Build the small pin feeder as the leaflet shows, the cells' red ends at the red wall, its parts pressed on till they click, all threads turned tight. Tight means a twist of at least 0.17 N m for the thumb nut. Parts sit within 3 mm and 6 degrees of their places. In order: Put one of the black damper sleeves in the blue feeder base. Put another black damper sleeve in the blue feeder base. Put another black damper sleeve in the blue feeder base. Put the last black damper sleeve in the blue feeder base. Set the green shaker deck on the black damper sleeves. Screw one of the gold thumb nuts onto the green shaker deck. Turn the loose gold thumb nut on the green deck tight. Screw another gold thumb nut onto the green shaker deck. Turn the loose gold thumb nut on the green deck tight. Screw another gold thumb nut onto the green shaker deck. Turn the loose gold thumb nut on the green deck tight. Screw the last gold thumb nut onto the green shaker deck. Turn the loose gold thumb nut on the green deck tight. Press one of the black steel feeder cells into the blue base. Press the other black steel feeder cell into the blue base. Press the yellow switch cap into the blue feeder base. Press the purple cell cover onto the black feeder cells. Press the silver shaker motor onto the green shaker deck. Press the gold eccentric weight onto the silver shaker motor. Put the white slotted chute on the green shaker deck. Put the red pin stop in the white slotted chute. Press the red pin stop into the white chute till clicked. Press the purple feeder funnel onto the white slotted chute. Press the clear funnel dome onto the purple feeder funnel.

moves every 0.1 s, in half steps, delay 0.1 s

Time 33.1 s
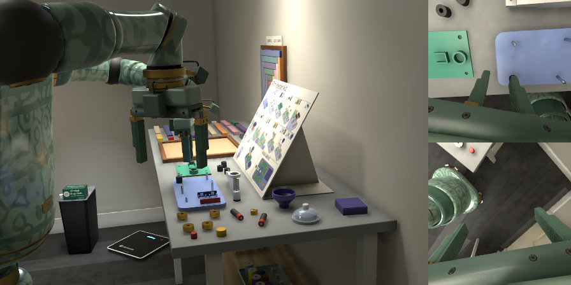C512 R482545441500600500590500456110e452492375 L480580575500600500488500401033e419515614

L556516580500506500500
L555518579502506499500
L554516573502506499500
L544512560502506499500
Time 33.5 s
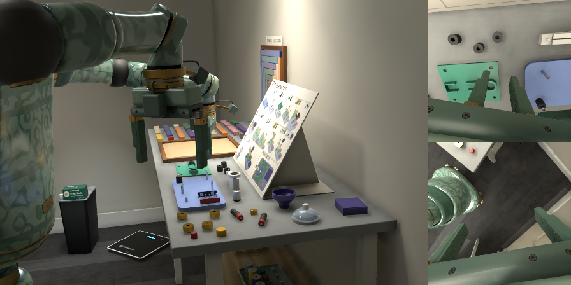C512 R482545441500600500590500456110e452492375 L493584592499600500483500401033e424517611

L531508542
L516506523
L505504509
hold
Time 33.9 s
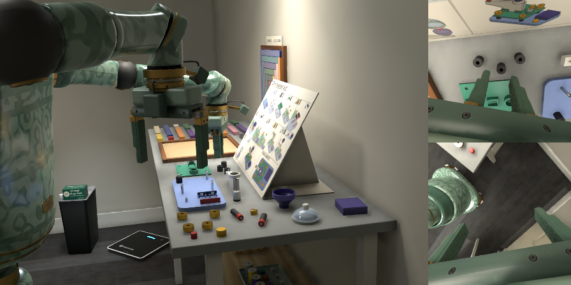C512 R482545441500600500590500456110e452492375 L499585600500600500481500402033e427519609

hold
hold
L500508496
L500520493
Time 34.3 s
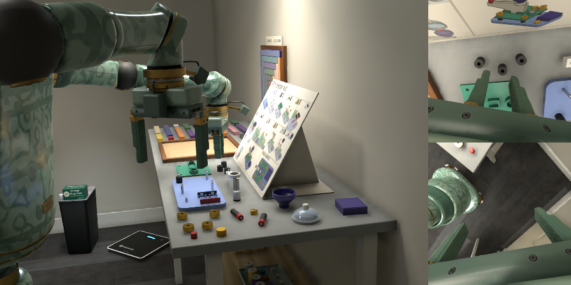C512 R481545441500600500590500456110e452492375 L499586600500600500481500402033e427519609

L500532493
L501538497
L499534498
L500524500
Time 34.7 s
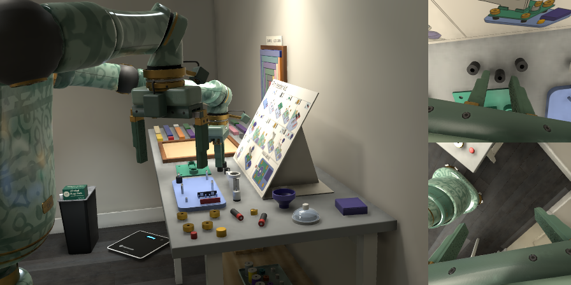C512 R482545441500600500590500456110e452492375 L499594599500600500481500402033e429522608

L500510500
hold
hold
L498500501500500500467
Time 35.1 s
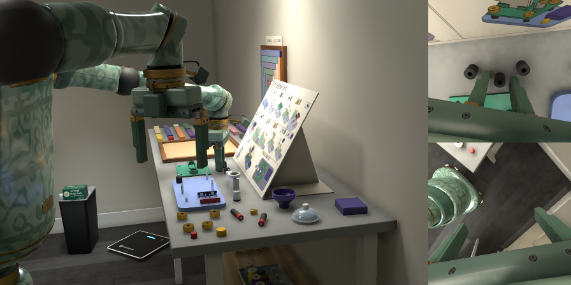C512 R482545441500600500590500456110e452492375 L499595599500600500481500402033e429523607

hold
hold
hold
L499490498
L499472498
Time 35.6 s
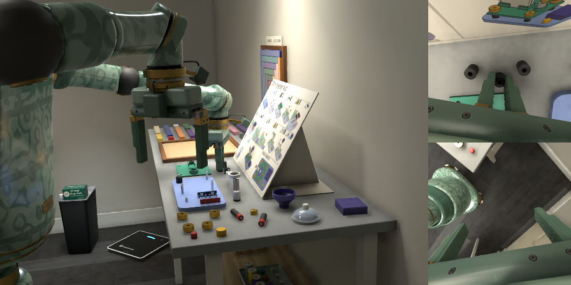C512 R482545441500600500590500456110e452492375 L499595599500600500481500402016e429522607

L496458482
L487452452500496500500
L480456425500494500500
L476468411500492500500e500482504
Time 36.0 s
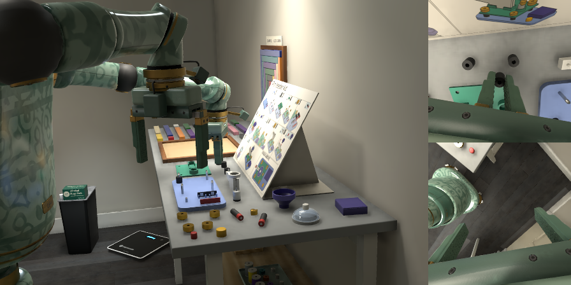C512 R482545441500600500590500456110e452492375 L497586592501600501483501401016e427519609

L475476405498492501500e509482499
L475478405498492501500e513490494
L479480419498492501500
L484486444
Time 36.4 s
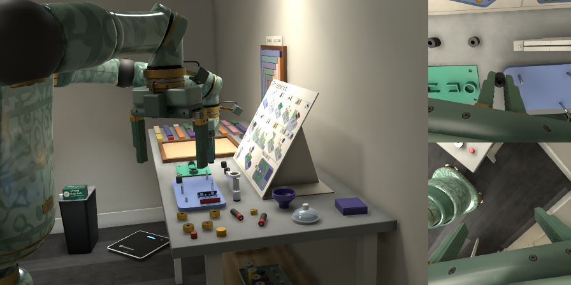C512 R482545441500600500590500456110e452492375 L491581572501600501489501401016e429516609

L489494467498498501500
L496498486
hold
hold
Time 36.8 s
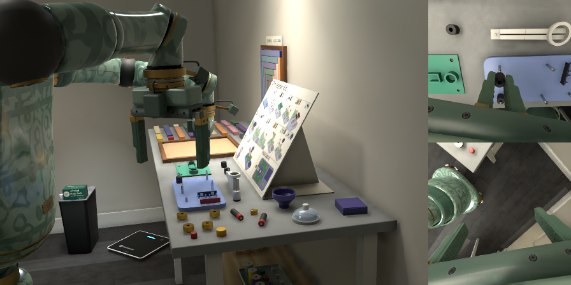C512 R482545441500600500590500456110e452492375 L490580566500600500491500400016e430516608

hold
L498510501
L497522502
L498524501
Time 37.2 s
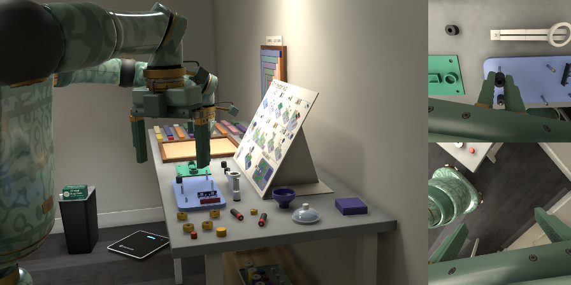C512 R482545441500600500590500456110e452492375 L489582567500600500491500400016e430517608

L500520500
L500518500
L498516501
hold
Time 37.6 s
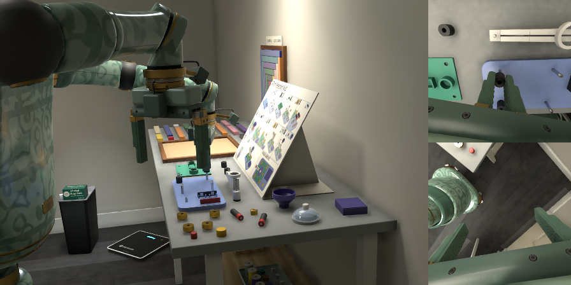C512 R482545441500600500590500456110e452492375 L490587567500600500491500400016e430519607

hold
hold
L500510500
L500520500
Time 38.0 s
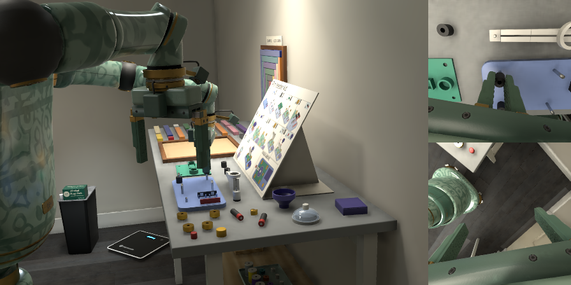C512 R481545441500600500590500456110e452492375 L490588567500600500491500400016e430519607

L498524501
L498520501
L500512500
hold
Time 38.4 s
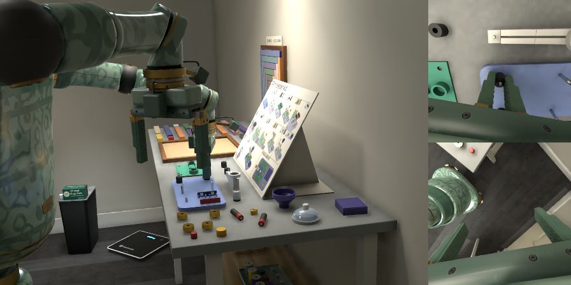C512 R481545441500600500590500456110e452492375 L490592567500600500491500400016e430521607

hold
L498500501500500500517
hold
hold
hold
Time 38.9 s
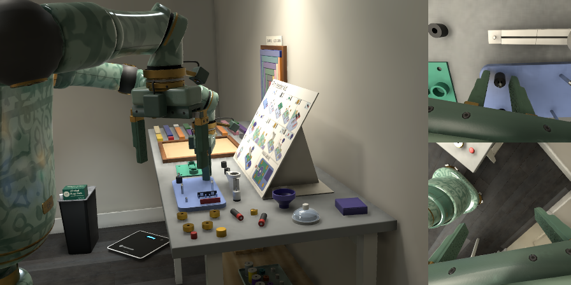C512 R482545441500600500590500456110e452492375 L489592567500600500491500400033e430521607

L500496500
L500482500
L500464500
L499440503
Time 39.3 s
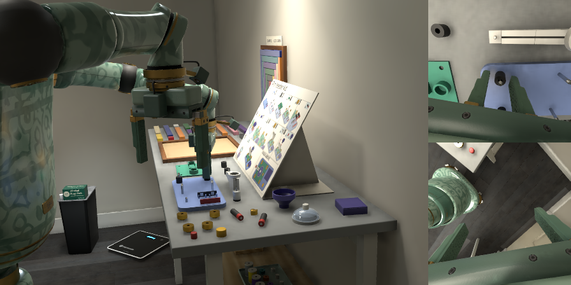C512 R482545441500600500590500456110e452492375 L490588567500600500491500400033e430520607

L502428511
L510454543
L519490577
L522510594
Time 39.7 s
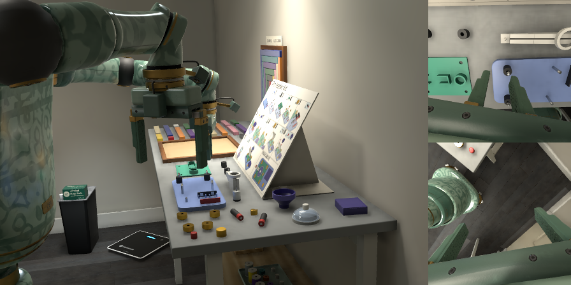C512 R481545441500600500590500456110e452492375 L492579576500600500491500400033e428516609

L521516595
L521516595
L522516594
L522518590
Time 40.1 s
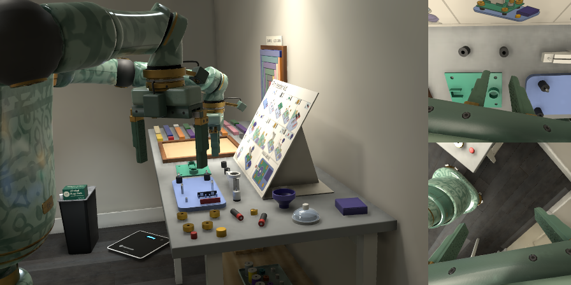C512 R481545441500600500590500456110e452492375 L498583597500600500491500400033e427517610

L519516580
L514512562
L509506541
L504502518
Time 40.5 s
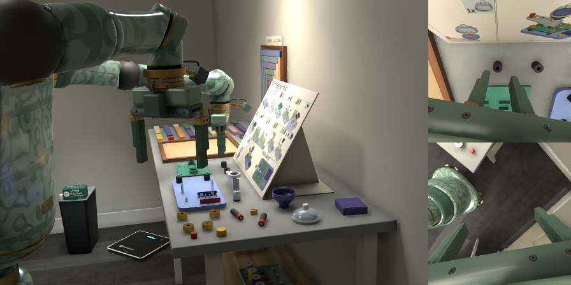C512 R482545441500600500590500456110e452492375 L501585610500600500491500400033e430519608

hold
L500500500
hold
L500502500
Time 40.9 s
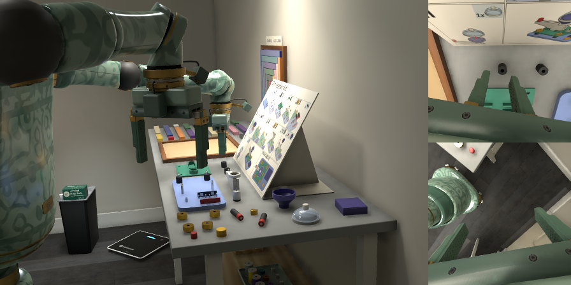C512 R482545441500600500590500456110e452492375 L502585611500600500491500400033e430519608

L501510497
L502520492
L503530493
L501538497
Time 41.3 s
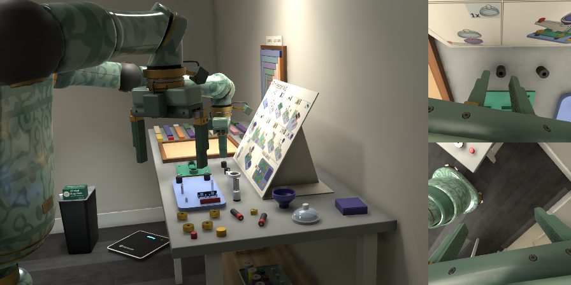C512 R482545441500600500590500456110e452492375 L502590610500600500491500400033e431521607

L499534498
L497524499
L500512500
L500502500
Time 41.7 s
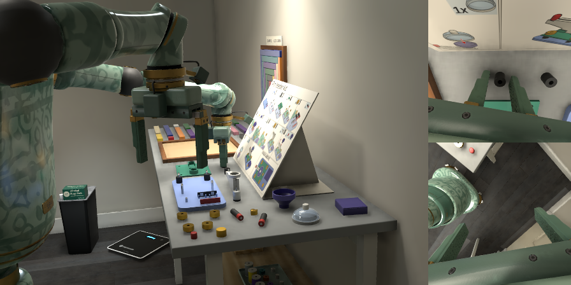C512 R482545441500600500590500456110e452492375 L502596610500600500491500400033e431523605

hold
hold
L498500501500500500467
hold
hold
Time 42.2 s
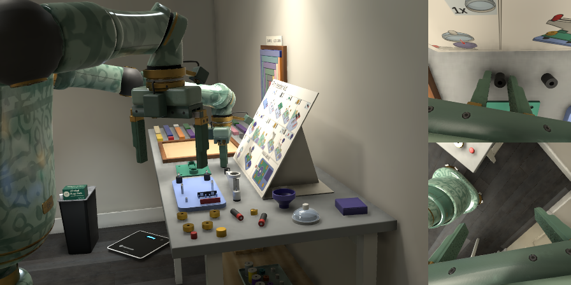C512 R482545441500600500590500456110e452492375 L502596610500600500491500400016e431523605

hold
L499496498
L499482498
L499466494
L488456470
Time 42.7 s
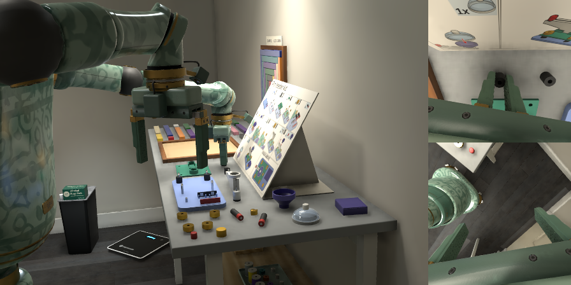C512 R482545441500600500590500456110e452492375 L502592609500600500491500400016e431522606

L477456444e473472521
L471468422
L468478409
L465484404
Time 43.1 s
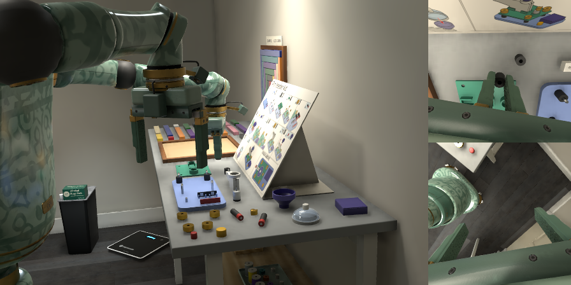C512 R481545441500600500590500456110e452492375 L496585594501600501491501400016e426518610

L465484404
L465484404
L466484402
L466486402500500500500
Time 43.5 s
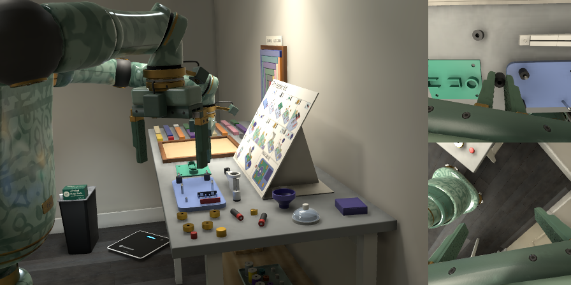C512 R481545441500600500590500456110e452492375 L488581573500600501491501400016e426517610

L464486403
L464484403
L467484403
L468490409
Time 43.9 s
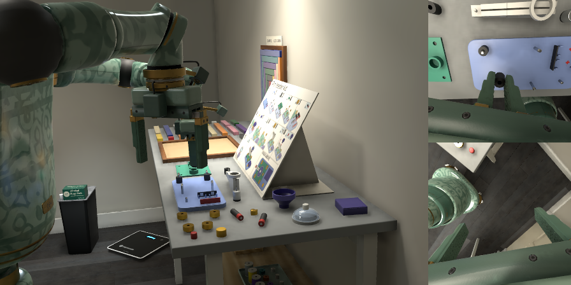C512 R481545441500600500590500456110e452492375 L480578553501600501491501400016e432517607

L469498416
L476508437
L486514462
L492512484
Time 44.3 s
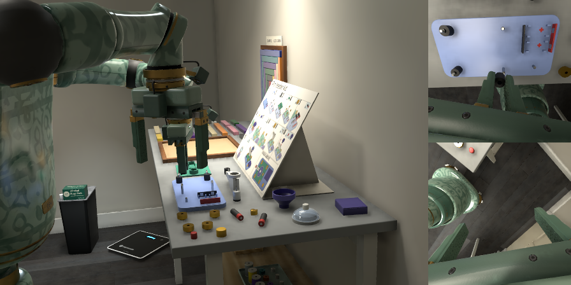C512 R482545441500600500590500456110e452492375 L475579539500600501491501400016e438518602

hold
hold
hold
L497510499
L497522499
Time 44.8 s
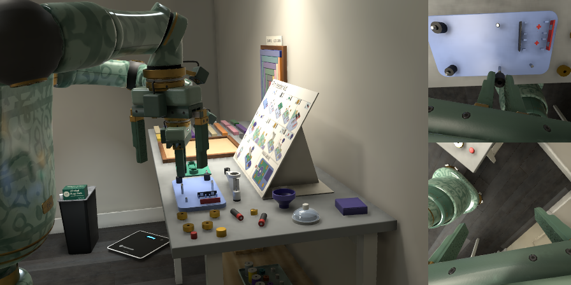C512 R482545441500600500590500456110e452492375 L474580538500600501491501400016e438519601

L497524499
L498518501
L498516501
L500514500
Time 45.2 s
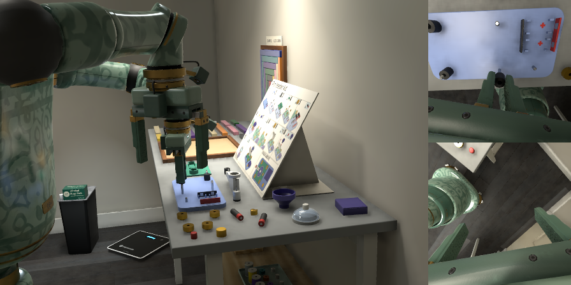C512 R482545441500600500590500456110e452492375 L474585538500600501491501400016e438522601

L500508500
hold
hold
hold
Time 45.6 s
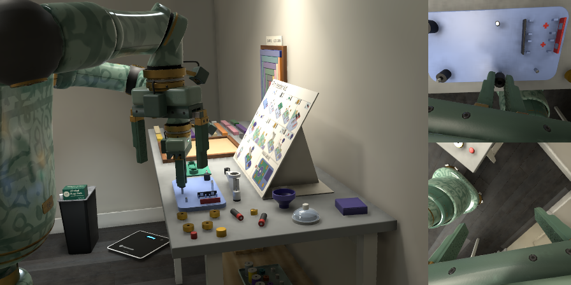C512 R482545441500600500590500456110e452492375 L474587538500600500491500400016e438522601

L500508500
L500520500
L498524501
L498520501
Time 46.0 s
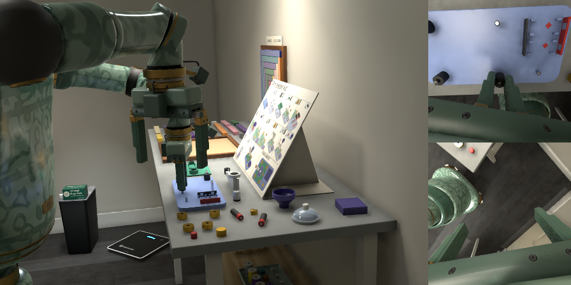C512 R482545441500600500590500456110e452492375 L474590539500600500491500400016e438524601

L499512498
hold
hold
L498500501
L498500501500500500517
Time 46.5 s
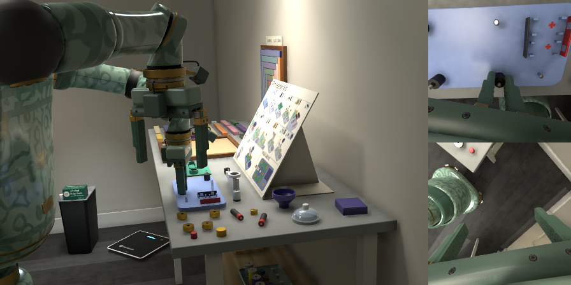C512 R482545441500600500590500456110e452492375 L474592538500600500491500400016e437525600

hold
hold
hold
L500496500
L500480500
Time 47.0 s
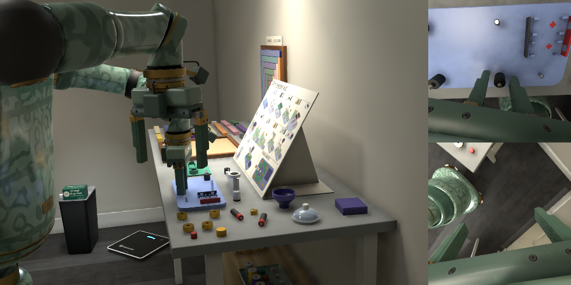C512 R482545441500600500590500456110e452492375 L474592538500600500491500400033e437525600

L500460500
L503434505
L508418516
L523438545
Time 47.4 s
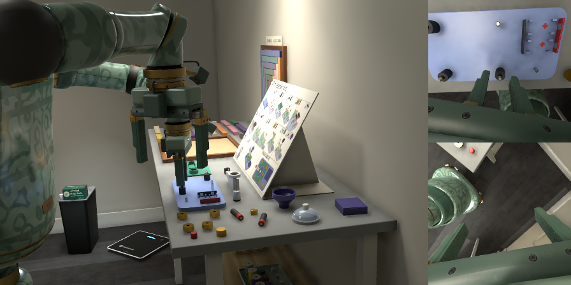C512 R482545441500600500590500456110e452492375 L475581539500600500491500400033e437518602

L538472573
L547500588
L547516593
L547522593
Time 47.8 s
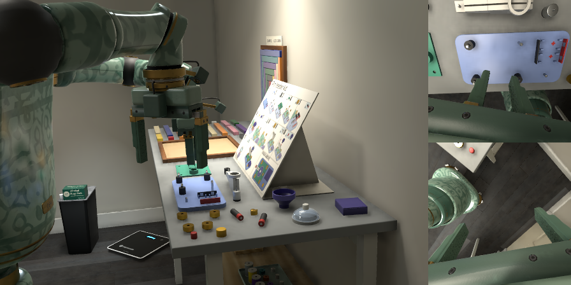C512 R482545441500600500590500456110e452492375 L484576555500600500491500400033e432516607

L547522593
L549522592
L548520590
L546520587
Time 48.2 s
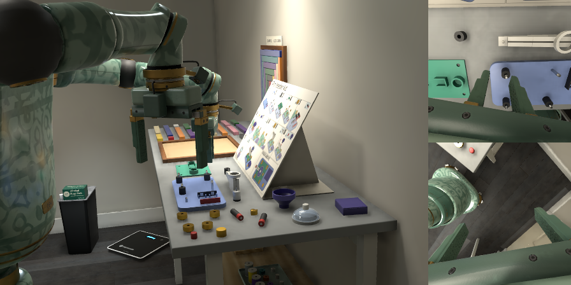C512 R482545441500600500590500456110e452492375 L495581575500600500491500400033e430518607

L543520582
L531516563
L521510541
L510504520
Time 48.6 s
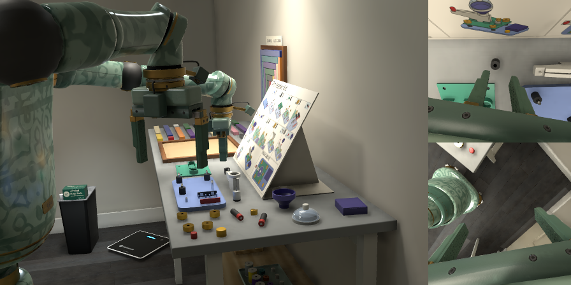C512 R482545441500600500590500456110e452492375 L503585590500600500491500400033e433520605

L503502505500500500500
hold
hold
L499508494
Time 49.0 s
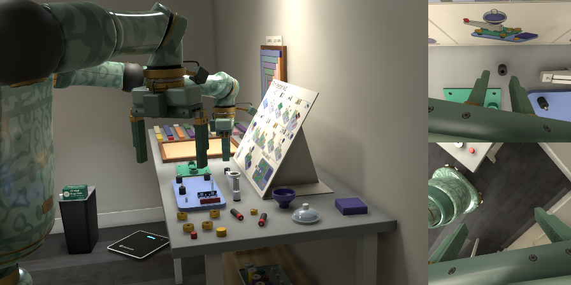C512 R482545441500600500590500456110e452492375 L504586592500600500491500400033e433520605

L499520491
L500530493
L500536496
L499534498
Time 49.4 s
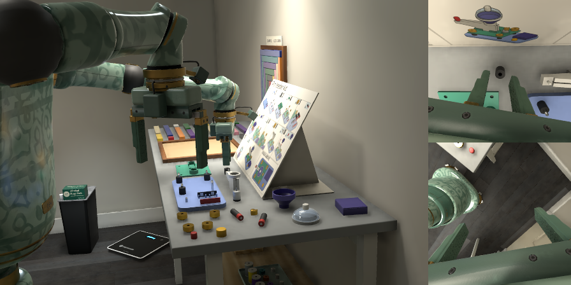C512 R482545441500600500590500456110e452492375 L504591590500600500491500400033e434523604

L500524500
L500512500
hold
hold
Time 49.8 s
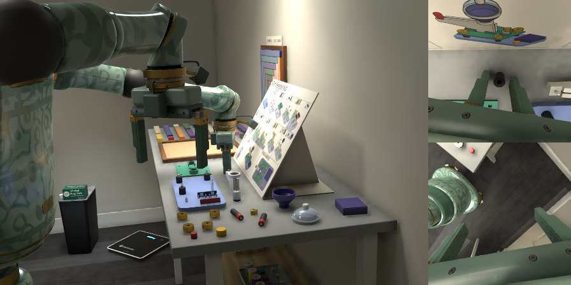C512 R482545441500600500590500456110e452492375 L505595590500600500491500400033e434524603

L497498499502500499467
hold
L498500501500500500500
hold
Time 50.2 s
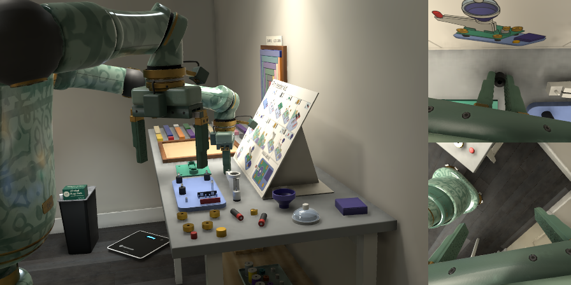C512 R482545441500600500590500456110e452492375 L504595590500600501491501400017e434524603

L500496500
L500482500
L498464497
L496446482e496472509
